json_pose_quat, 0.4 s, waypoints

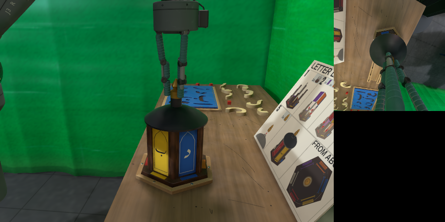R 402 -353 220, -1 -2 -100, -90 45 0, 27. Base. Camera -200 -404 383, 93 11 -34, 12 -99 0
{"arm": {"position": [0.402, -0.353, 0.220], "rotation": [0.008, 0.527, -0.850, 0.004], "gripper": 0.027}, "base": [0.000, 0.000, 0.000]}

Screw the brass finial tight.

{"arm": {"position": [0.401, -0.354, 0.219], "rotation": [0.012, 0.107, -0.994, 0.005], "gripper": 0.021}}
